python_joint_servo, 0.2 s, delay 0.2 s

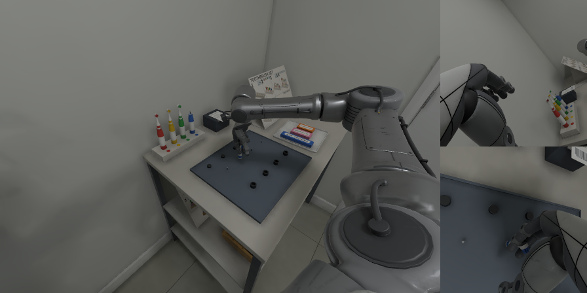R joints 62 81 -67 109 81 -83 58, 568 -440 84, -52 2 -86, 82 -28 -50, 45, tips 14 20 134, 26 82 135, 7 81 136, -11 44 71. L joints 42 31 23 133 79 -93 4, 561 225 369, 42 -51 -75, -44 61 -66, 104, tips 9 10 133, 25 -112 135, 6 -113 135, -11 -113 131. Torso joints 680. Base. Head -32 37. Camera 129 -47 552, 67 -42 -61, -53 -85 0
right.servo_j([1.090, 1.411, -1.169, 1.902, 1.409, -1.448, 1.004])
right.gripper.move(0.045)
right.move_thumb(0.014, 0.020, 0.134)
right.move_index(0.026, 0.082, 0.135)
right.move_middle(0.007, 0.081, 0.136)
right.move_ring(-0.011, 0.044, 0.071)
left.servo_j([0.732, 0.542, 0.410, 2.320, 1.387, -1.625, 0.065])
left.gripper.move(0.104)
left.move_thumb(0.009, 0.010, 0.133)
left.move_index(0.025, -0.112, 0.135)
left.move_middle(0.006, -0.113, 0.135)
left.move_ring(-0.011, -0.113, 0.131)
torso.move(0.680)
base.move(0.000, 0.000, 0.000)
head.move(-0.560, 0.647)

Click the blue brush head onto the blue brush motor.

right.servo_j([1.080, 1.407, -1.172, 1.904, 1.399, -1.438, 1.009])
right.gripper.move(0.046)
right.move_index(0.026, 0.083, 0.135)
right.move_middle(0.007, 0.082, 0.135)
head.move(-0.559, 0.647)
